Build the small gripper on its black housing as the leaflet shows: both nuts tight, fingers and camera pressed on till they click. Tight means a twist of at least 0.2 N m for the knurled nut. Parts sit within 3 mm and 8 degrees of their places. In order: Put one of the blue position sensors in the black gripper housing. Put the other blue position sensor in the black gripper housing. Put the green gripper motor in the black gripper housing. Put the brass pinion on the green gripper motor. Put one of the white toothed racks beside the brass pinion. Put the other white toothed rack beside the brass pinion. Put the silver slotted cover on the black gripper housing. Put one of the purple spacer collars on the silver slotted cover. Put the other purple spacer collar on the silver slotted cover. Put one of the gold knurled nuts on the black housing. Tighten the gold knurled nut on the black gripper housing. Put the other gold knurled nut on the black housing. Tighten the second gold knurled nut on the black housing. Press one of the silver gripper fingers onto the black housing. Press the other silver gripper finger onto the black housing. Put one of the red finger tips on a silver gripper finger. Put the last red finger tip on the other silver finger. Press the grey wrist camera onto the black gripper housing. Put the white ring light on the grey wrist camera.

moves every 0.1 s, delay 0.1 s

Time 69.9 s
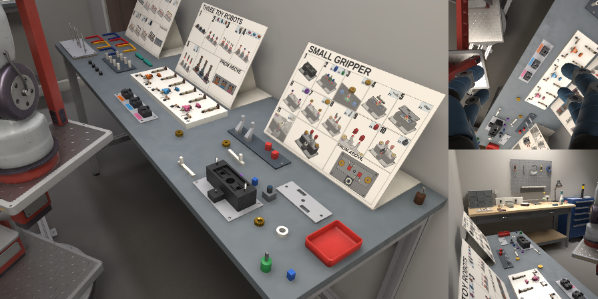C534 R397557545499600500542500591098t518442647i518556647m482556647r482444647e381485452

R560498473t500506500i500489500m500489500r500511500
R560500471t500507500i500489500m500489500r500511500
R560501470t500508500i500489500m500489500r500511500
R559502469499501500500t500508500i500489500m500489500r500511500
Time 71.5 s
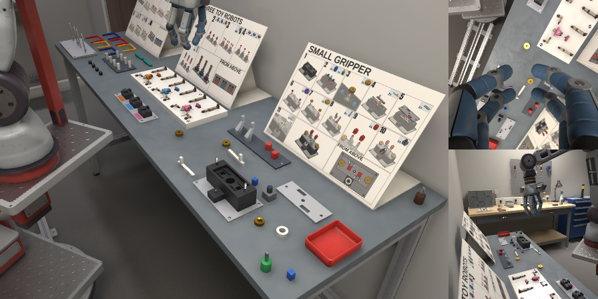C534 R481582488484598508546500589021t518480646i518517646m482517646r482483646e406488450

R537536458503501506500i500505501m500505501r500495501
R537536458503501506500
R537536457503501505500t500499501i500504501m500504501r500496501
R537536457503501505500
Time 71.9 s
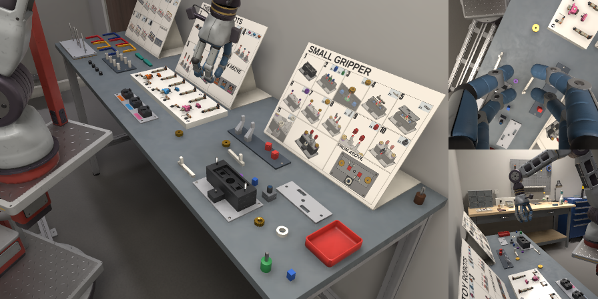C534 R496596471475596513546500589022t518481646i518519646m482519646r482481646e425494448

R537537458503500506500
R536536458503500506500
R535535460502501506500
R532531463502501505500
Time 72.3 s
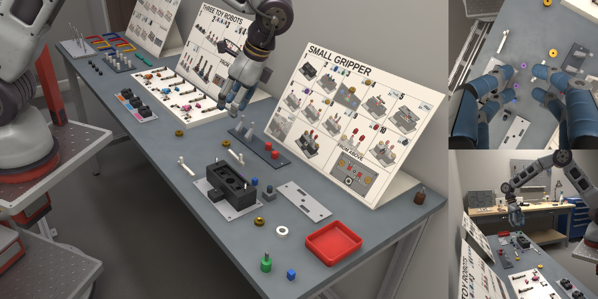C534 R511611453467593518547500588023t518480647i518519646m482519646r482481646e445506441

R525525471502500503500
R517517480501500502500
R508509490
R503503497
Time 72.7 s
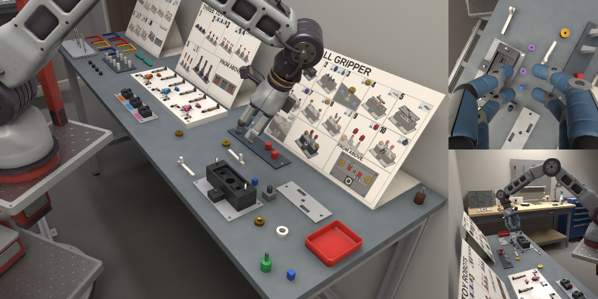C534 R520620443462591520547500588023t518480647i518519646m482519646r482481646e458519435

hold
hold
R500503500500508500500
R501506501500518500500
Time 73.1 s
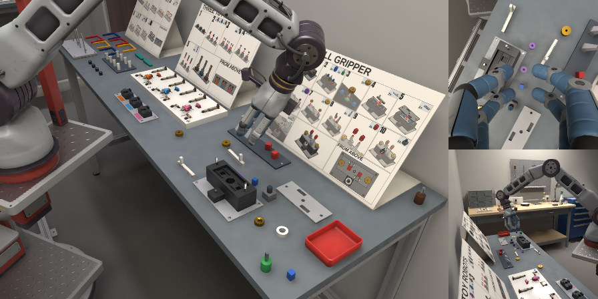C534 R520621442463591520548500588023t518480647i518519646m482519646r482481646e459520434

R503510500500531500500
R504513501500540500500
R504515500501546500500
R504516500501548499500
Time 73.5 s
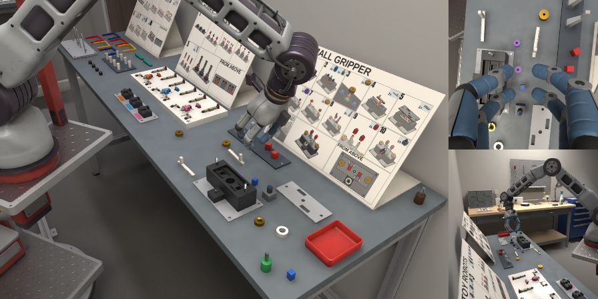C534 R522625443475591534582501557023t518480647i518519646m482519646r482481646e458518431

R504515498500548499500
R505516498500548500500
R505516498500548500500
R505516498500548500500
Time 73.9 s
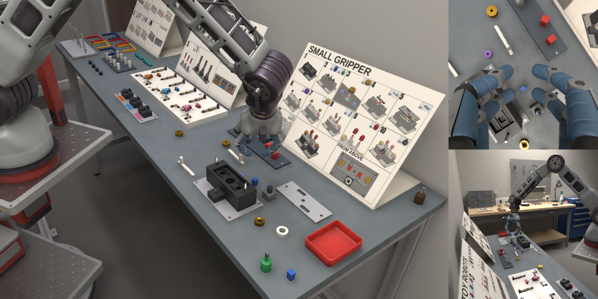C534 R524632443503591542600501493023t518480647i518519646m482519646r482481646e452513427

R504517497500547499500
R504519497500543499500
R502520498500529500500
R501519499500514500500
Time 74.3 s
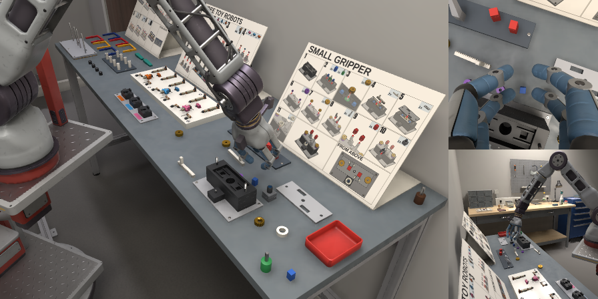C534 R527639441527590533576500435023t518480647i518519646m482519646r482481646e448510429

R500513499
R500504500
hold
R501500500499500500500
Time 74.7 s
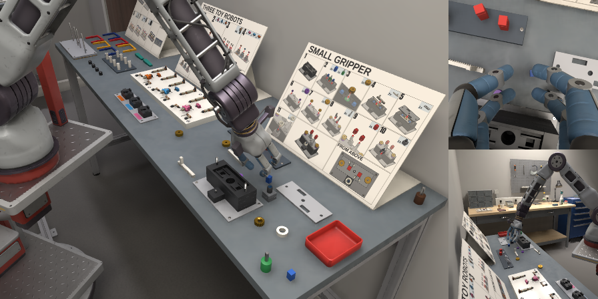C534 R527643441529590531572500430023t518480647i518519646m482519646r482481646e450511429

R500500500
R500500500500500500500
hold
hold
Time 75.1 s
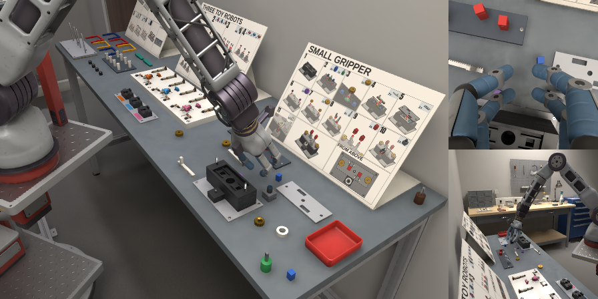C534 R527643441529591530572500430023t518480647i518519646m482519646r482481646e450511429

R502499501500491500500
R505498503500481500500
R508497504500468500500
R511495505500459500500
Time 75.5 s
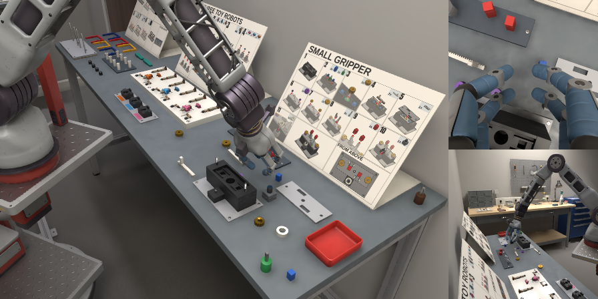C534 R528643442524591535583500444023t518480647i518519646m482519646r482481646e452513428

R512495504500453500500
R512494504500451500500
R512494503500450500500
R512495503500450500500
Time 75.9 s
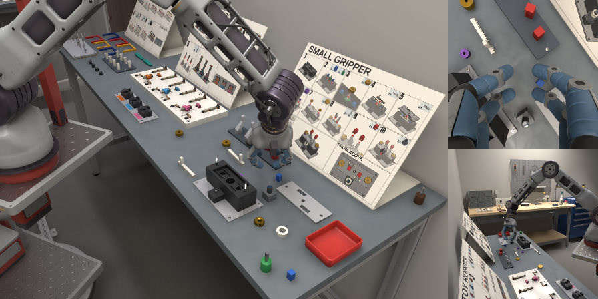C534 R532640444497591542600500507023t518480647i518519646m482519646r482481646e460521427

R512497502500451500500
R511500502500455500500
R508507501500468500500
R504513501500483500500
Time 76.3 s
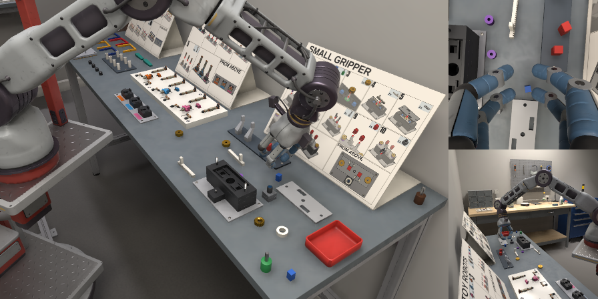C534 R536640444472591532575500567023t518480647i518519646m482519646r482481646e470535430

R501511500500494501500
hold
R501500500500500500500
hold
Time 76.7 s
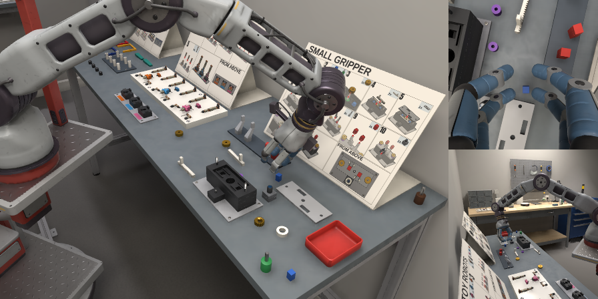C534 R536643444469590529568500573023t518480647i518519646m482519646r482481646e473540432

R501502500
R502508501
R503514502500501500500
R503518502
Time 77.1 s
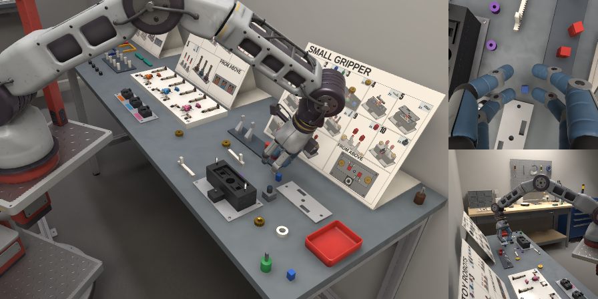C534 R537645445469590529568500573023t518480647i518519646m482519646r482481646e474541432

R501517501
R500512501
hold
hold
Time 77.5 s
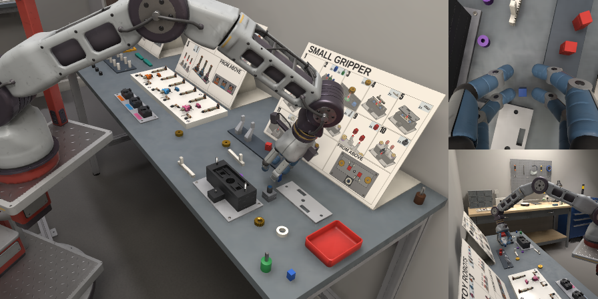C534 R538651445469590529568500573023t518480647i518519646m482519646r482481646e476545432

hold
Rt500504500i500497500m500497500r500503500
Rt500505500i500496500m500496500r500504500
Rt500505500i500496500m500496500r500504500
Rt500505500i500496500m500496500r500504500
Rt500505500i500496500m500496500r500504500
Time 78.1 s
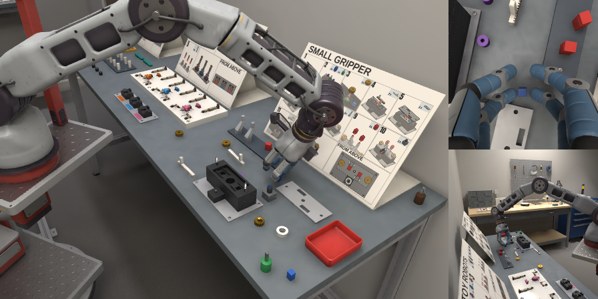C534 R538651445469590529568500573015t518485647i518516646m482516646r482484646e476545432

Rt500505500i500496500m500496500r500504500
Rt500505500i500496500m500496500r500504500
Rt500505500i500496500m500501500r500499500
Rt500505500i500495500m500501500r500499500
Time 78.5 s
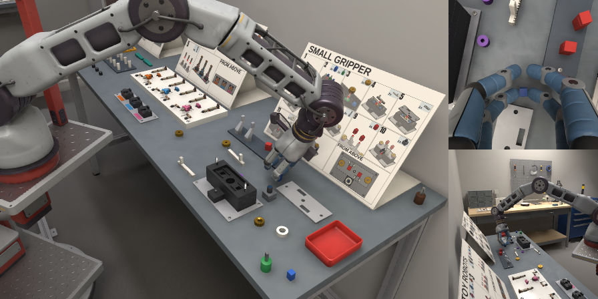C534 R538651445469590529568500573004t518491647i518512646m482513647r482487647e476545432

Ri500495500
R500496500i500495500
R500489500t500503499i500497499m500496499r500504499
R500483500t500507497i500492496m500491497r500510497
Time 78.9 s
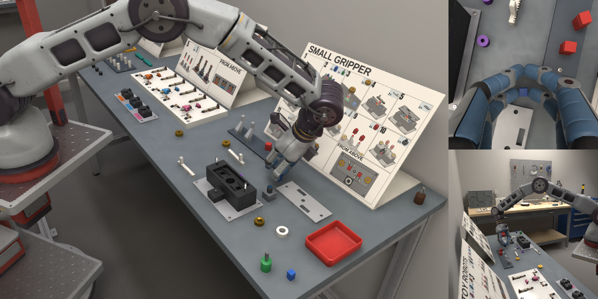C534 R538650445469590529569500573000t518495647i518508647m482514647r482486647e475545432

R500482500t500510495i500487493m500486494r500514494
R500486500t500510495i500486493m500486494r500514494
hold
Rm500493497r500507497
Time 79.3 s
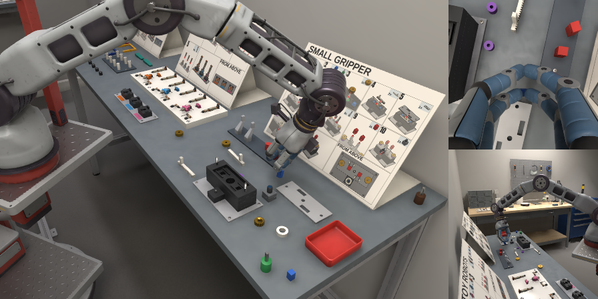C534 R538644445469591529569500573000t518496647i518507646m482506644r482494644e474541432

hold
hold
hold
Rt500506496i500490495m500496498r500504498
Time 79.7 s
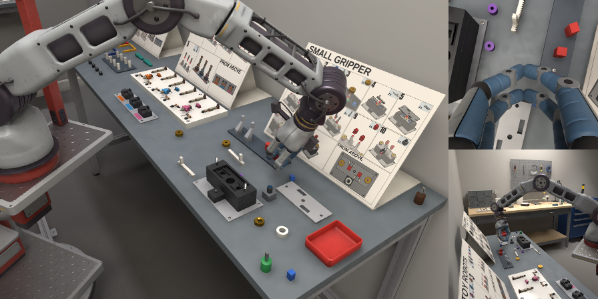C534 R538643445469590529569500573000t518496647i518507646m482506644r482494644e474541432

Rt500496499i500500498m500504501r500496501
Rt500487500i500510500m500511502r500488502
Rt500486501i500512501m500513503r500487503
Rm500510502
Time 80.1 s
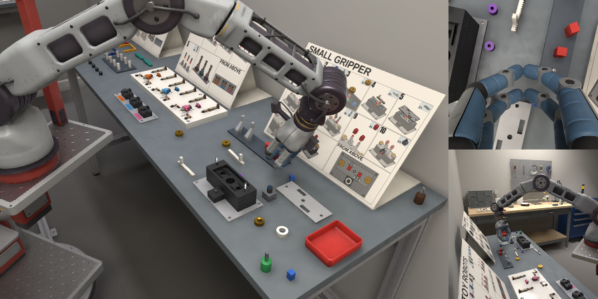C534 R538643445469590529569500573002t518491646i518509645m482510645r482490645e474541432

hold
hold
hold
hold
R499494494500497499500
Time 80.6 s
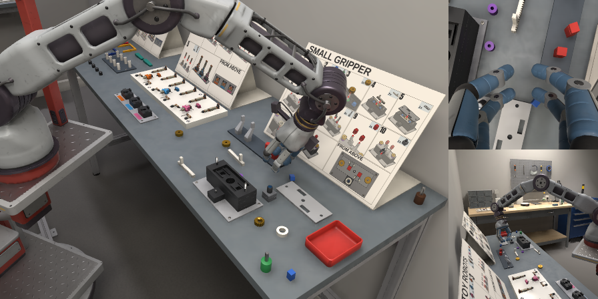C534 R538643445469590529569500573022t518481647i518519647m482520647r482481647e474541432

R499490485500493499500
R498490470500484500500
R497496456499476501500
R496497444499469500500
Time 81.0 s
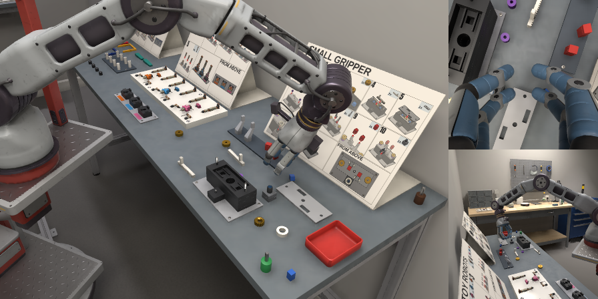C534 R537640437465591524556500583022t518481647i518519647m482520647r482480647e473541430

R497497436500465500500
R497498433500463500500
R497499432499463501500
R497498433499463500500
